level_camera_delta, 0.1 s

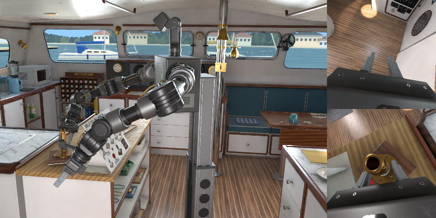R -585 604 1667, -18 82 -54, -95 0 31, 56. L -379 516 1008, -64 77 -1, -1 0 100, 37. Camera 707, 0 23 97, 100 -1 0

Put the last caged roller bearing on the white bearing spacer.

R504486514500501500500 L500500500500500500500
